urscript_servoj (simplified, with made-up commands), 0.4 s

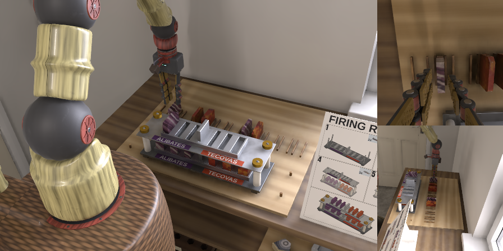R joints -11 36 35 74 0 35 13, 651 127 92, 0 0 -100, -3 -100 0, 28. Torso joints 325. Base. Camera -388 -516 956, 67 38 -63, 44 -90 -8
servoj([-0.2000, 0.6310, 0.6142, 1.2872, 0.0040, 0.6042, 0.2299])
rq_move(202)
set_torso([0.325])
set_base([0.000, 0.000, 0.0000])

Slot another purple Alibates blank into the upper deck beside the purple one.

servoj([-0.1985, 0.6798, 0.6254, 1.2616, 0.0041, 0.5703, 0.2281])
